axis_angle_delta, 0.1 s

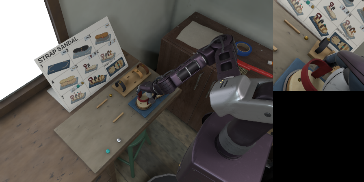R 407 -249 72, -1 2 -100, 98 -19 -1, 49, tips 12 8 104, 20 69 105, 5 70 105, -8 35 47, -18 35 43. Base. Camera 137 290 960, 30 -50 -81, -84 -54 3

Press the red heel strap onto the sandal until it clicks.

position: 0.0 0.0 -0.6; gripper: 3.4; thumb: 0.2 3.2 -0.7; index: -0.1 -1.7 -0.3; middle: 0.0 -1.6 -0.4; ring: 0.0 0.0 0.0; little: 0.0 0.0 0.0
base: 0.0 0.0 0.0
